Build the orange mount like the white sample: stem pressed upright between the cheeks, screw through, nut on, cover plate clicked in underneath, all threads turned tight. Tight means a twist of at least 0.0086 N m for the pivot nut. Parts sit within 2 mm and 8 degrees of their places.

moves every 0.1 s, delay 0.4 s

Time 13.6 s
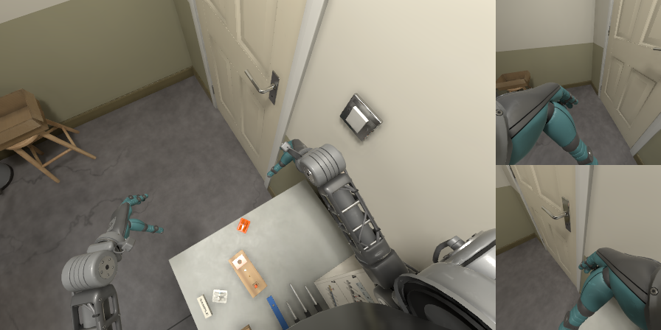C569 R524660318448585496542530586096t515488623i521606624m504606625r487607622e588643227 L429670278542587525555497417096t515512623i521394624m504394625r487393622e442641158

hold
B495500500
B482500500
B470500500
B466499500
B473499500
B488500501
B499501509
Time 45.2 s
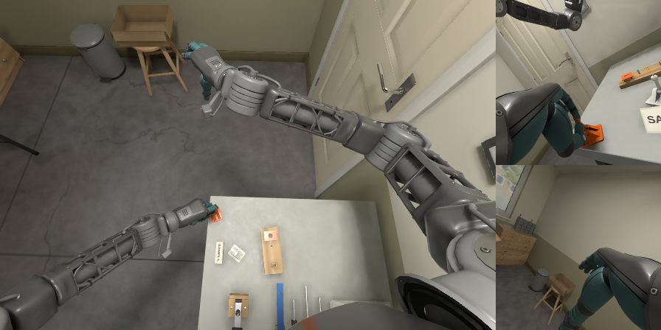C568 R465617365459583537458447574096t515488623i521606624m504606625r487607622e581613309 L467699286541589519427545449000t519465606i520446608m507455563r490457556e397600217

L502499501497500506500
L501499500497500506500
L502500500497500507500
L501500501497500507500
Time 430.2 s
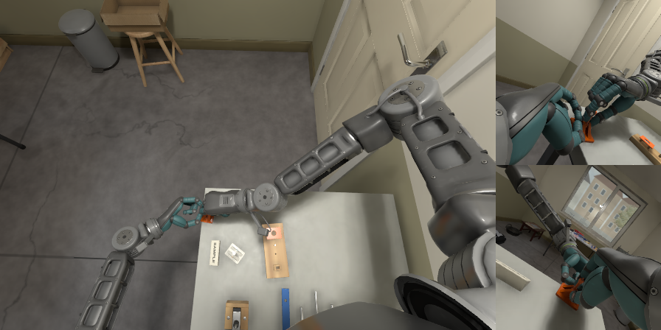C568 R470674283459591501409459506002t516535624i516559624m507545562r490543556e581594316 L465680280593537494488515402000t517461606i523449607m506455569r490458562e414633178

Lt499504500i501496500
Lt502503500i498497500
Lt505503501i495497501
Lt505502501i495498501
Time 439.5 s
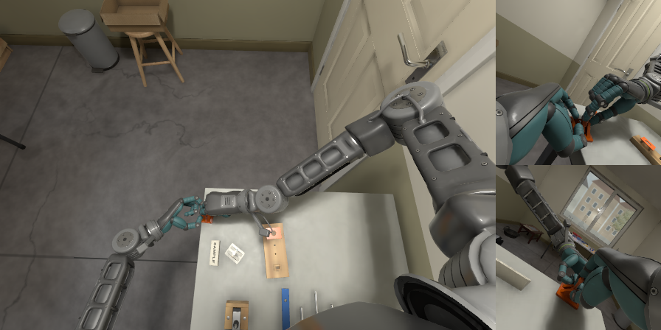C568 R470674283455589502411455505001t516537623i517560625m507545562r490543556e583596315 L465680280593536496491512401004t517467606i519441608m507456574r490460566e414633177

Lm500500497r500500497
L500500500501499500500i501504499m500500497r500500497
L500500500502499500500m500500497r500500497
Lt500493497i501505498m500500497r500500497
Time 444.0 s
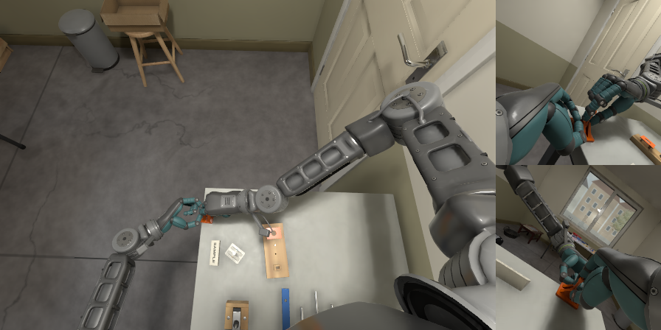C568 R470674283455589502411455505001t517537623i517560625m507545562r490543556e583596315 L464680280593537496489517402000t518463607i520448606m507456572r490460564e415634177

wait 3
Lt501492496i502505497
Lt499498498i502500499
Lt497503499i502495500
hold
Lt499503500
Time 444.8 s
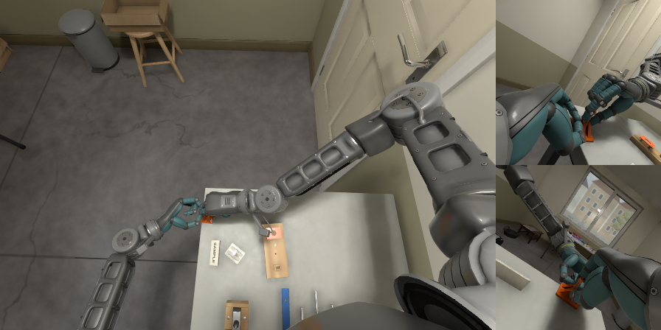C568 R470674283455589502411455505001t517537623i517560625m507545562r490543556e583596315 L464680280593537496489517402000t518462607i519448606m507456572r490460564e415634177

Lt501502500i499498500
Li498499500
Lt499500500i501500500
Lt500500501i500500501m500500501r500500501
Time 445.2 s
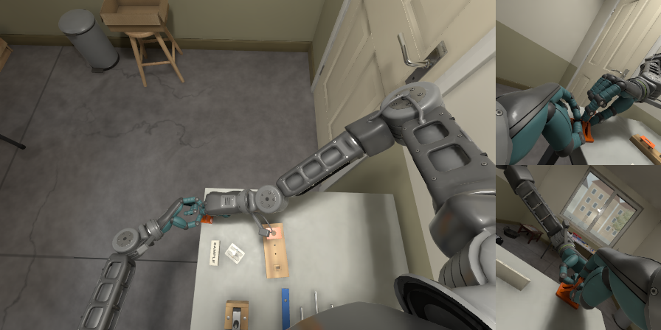C568 R470674283455589502411455505001t517537623i517560625m507545562r490543556e583596315 L465680280593536496489517402000t516464605i522444606m507456572r490460564e415634177

Lt501501501i498498501m499501502r500500502
Li497498501
L500500499498500500500t501503501i498496501
L499500498493498502500t500504501
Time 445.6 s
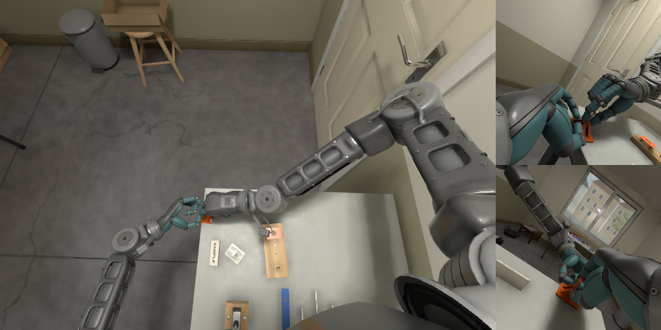C568 R470674283455589502411455505001t517537623i517560625m507545562r490543556e583596315 L465680280593537496489517402001t517465605i522443606m507456572r490460564e415634177

L499500497488497503500i499498500
L499500497486496503500
L499500499485496502500t500499500
L500500500485495502500
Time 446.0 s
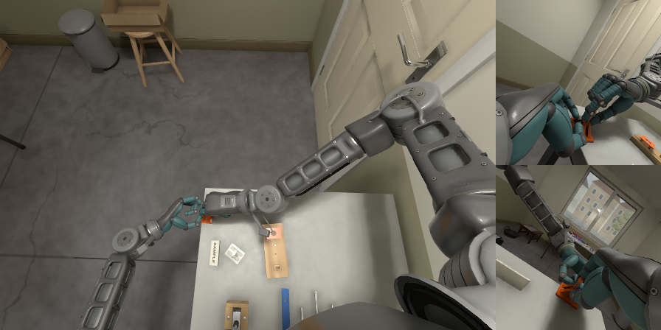C568 R470674283455589502411455505001t517537623i517560625m507545562r490543556e583596314 L465680280593536496489516402002t518466606i519440608m506457574r490460566e414633177

L500500500486495502500
L500500499487496502500
L500501499488496502500e486487506
L500500499491497502500
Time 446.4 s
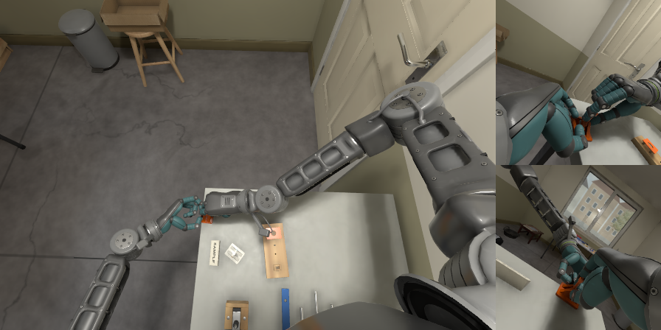C568 R470674283455589502411455505001t517537623i517560625m507545562r490543556e583596314 L464680279592539493494496400006t518469607i518438608m506457574r490460566e408629176

L500500499495499501500
hold
L501501499499500500500
Rt504516495i502479491
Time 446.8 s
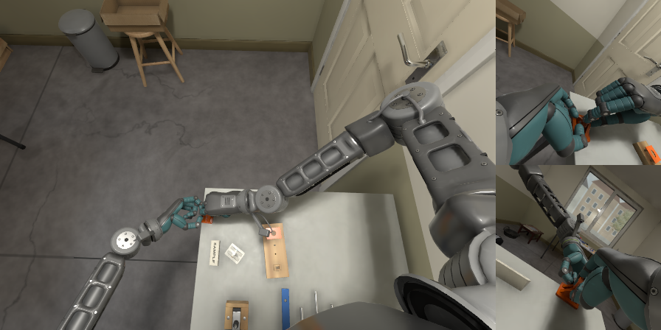C568 R470674283455589502411455505001t517537623i517560625m507545562r490543556e583596314 L464680279591540491501477403005t518468607i518438608m506457574r490460566e402624178

hold
Lt500496500i500504501
hold
L501501499i501505500
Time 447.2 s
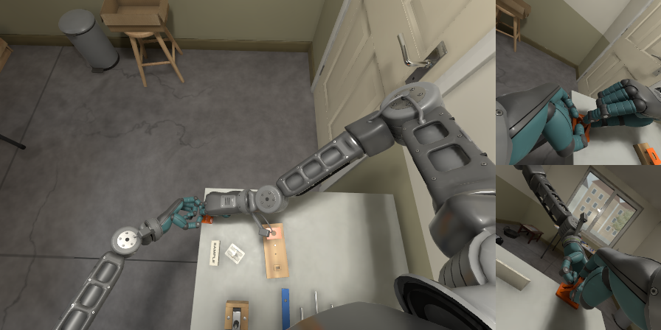C568 R470674283455589502411455505001t517537623i517560625m507545562r490543556e583597314 L464680279591541491503472404005t518468607i518439607m506457574r490460566e401622179

Lt500497500i501505500
Li501506500
Li500505500
Lt500500499i500502499
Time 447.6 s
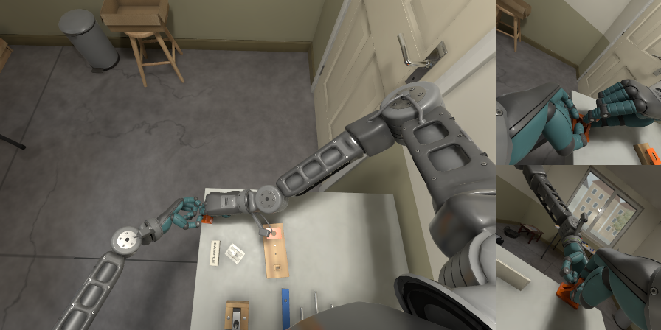C568 R470674283455589502411455505001t517536623i516559624m507545562r490543556e583596315 L464680279591541491503472404002t518465607i518441608m506457574r490460566e401622179

Lt500497497i500504497m500499498r500500498
Lt501494496i501507495m500500497r500500497
Lm500500497r500500497
Lt501493496m500500497r500500497
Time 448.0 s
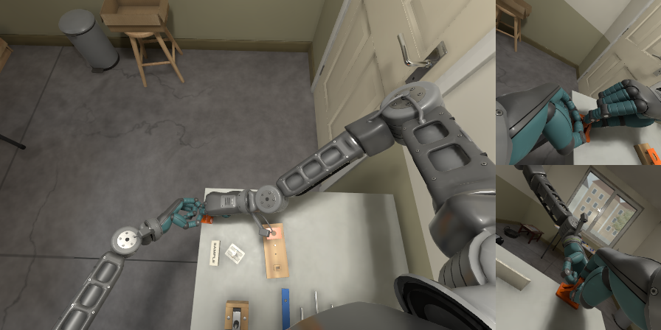C568 R470674283455589502411455505001t517537623i516559624m507545562r490543556e583596315 L464680279591541491503472404000t518463607i519446608m506457574r490460566e401622179

Li501508496m500500497r500500497
Lm500500497r500500497
Lm500500497r500499497
L501501498501501500500
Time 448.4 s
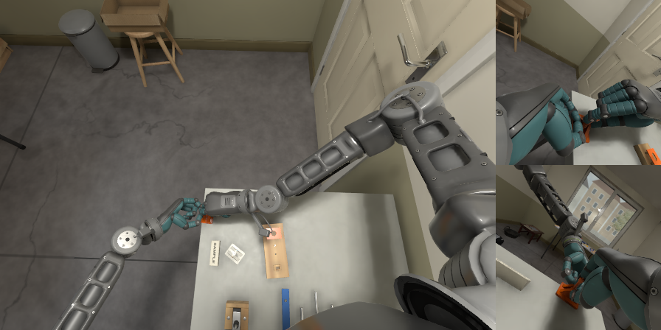C568 R470674283455589502411455505001t517537623i516560624m507545562r490543556e583596315 L464680279591541491503472404000t517463606i519447608m506457571r490459563e401622179

L501501498507502499500t502492496m500500497r500499497
L501501499513504497500
Rt502516494 L501500499515505497500
L501500499515505498500m500499498r500499499
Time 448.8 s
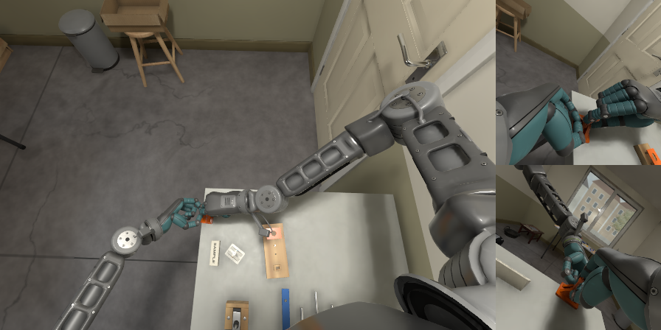C568 R470674283455589502411455505001t518537623i516560624m507545562r490543556e583596315 L464680279591541491503472404000t517463606i519447608m506456567r490459559e401622179

L501500499515505498500
L501500499516505498500
L501500499516505498500
L501500499516505499500
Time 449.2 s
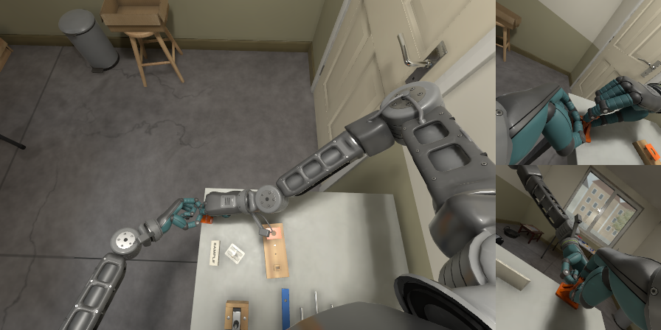C568 R470674283455589502411455505001t518537623i516560624m507545562r490543556e583596315 L464680279591540492497487401000t518462606i519447608m506456564r490458556e405626177

L501500499516505500500
L501500499515505500500
L501500499515505500500
L501500499514504500500
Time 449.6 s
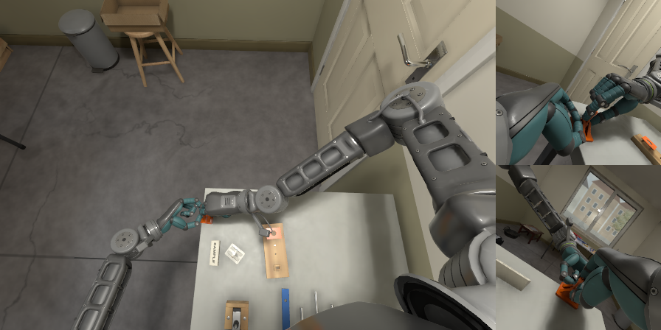C568 R470674283455589502411455505001t517537623i516560624m507545562r490543556e583597314 L464680279592539495490510401000t518462606i519447608m506455563r490457556e412632176

L501500499508502500500
hold
hold
Lt500495498i501506497
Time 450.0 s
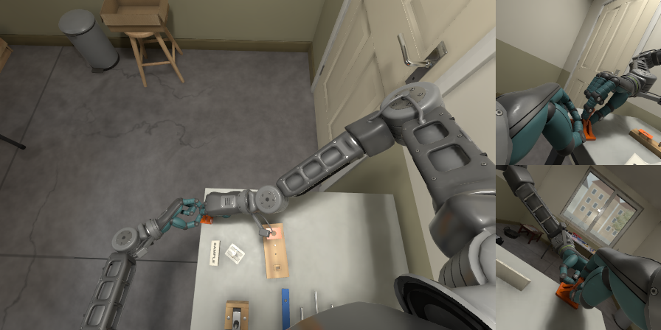C568 R470674283455589502411455505001t517537623i516560624m507545562r490543556e583597314 L464680280592539497483532407000t518461606i519447608m506455563r490457556e417635178

Rt501515495i504478491 L501500499500501500500t500499499i500501499
Lt500502500i500498500
Lt500504500i499496500
Lt500507502i499491500m500500501r500500501
Lt500510501i499490500m500501506r500501505
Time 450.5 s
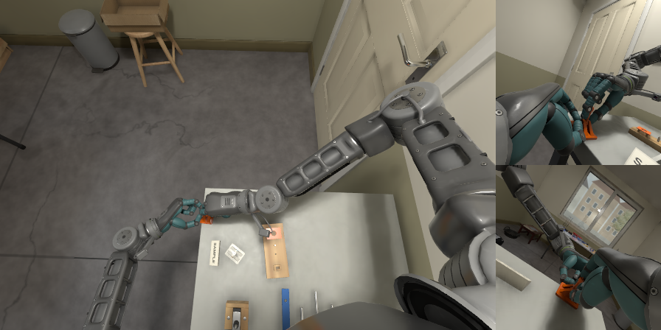C568 R470674283455589502411455505001t517537623i516560624m507545562r490543556e583597314 L464680280592539498482538409000t518461606i519447608m506455563r490457556e419636179

Lt500510502i499492500m500502507r500503506
Lt500509502i500498500m500501507r500502507
L501501499498499500500t499506502i500501500m500500505r500501505
L501502499493497500500t499504501i500502500m500499504e493496496
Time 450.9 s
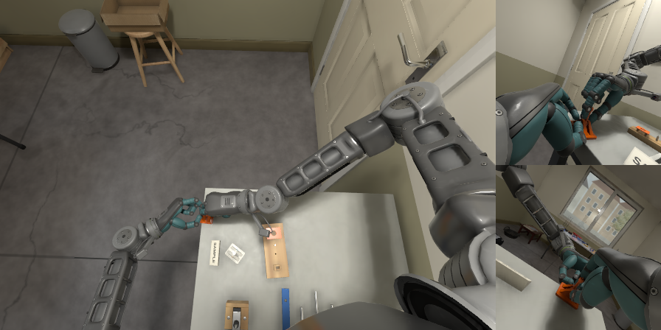C568 R470674283455589502411455505001t517536623i516559624m507545562r490543556e583597315 L464680280592539497481538410004t518466605i518439608m506456565r490458557e419636180

L501502499487496500500r500500502
L501502499485495500500t498502500
L501501499485495500500t498501500m500500501
L501501499485495500500t499499500
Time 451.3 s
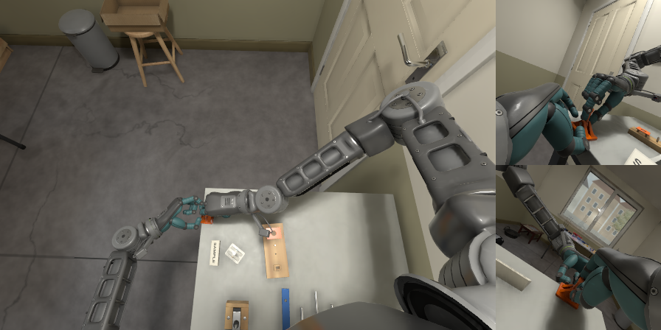C568 R470674283455589502411455505001t517536623i516559625m507545562r490543556e583596315 L464680280592539497482536409011t518472606i518437608m506457572r490460564e418636179

L500500499484495501500
L500500500485495501500t500498500
L499500500485495501500t501497500
L500500500485495502500t501496500
